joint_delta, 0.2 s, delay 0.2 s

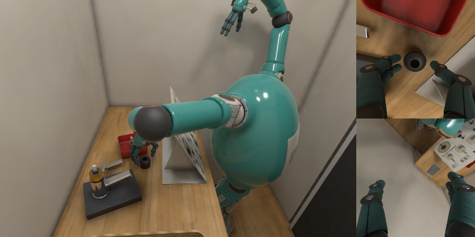R joints -6 147 77 86 -36 115 148, 249 -187 535, 20 0 -98, 0 100 0, 126, tips 0 -75 146, 12 74 147, -12 74 147. L joints 102 108 -115 132 -92 62 -62, 287 394 46, 0 0 -100, -23 -97 0, 61, tips 0 40 145, 12 -38 147, -12 -38 147. Torso joints 479. Base. Camera -230 832 703, 51 -66 -55, -77 -64 5

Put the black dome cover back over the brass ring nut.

R495500498502500497498500 L514466424486462446521485t500492500i500508500m500508500 T501 B500500500
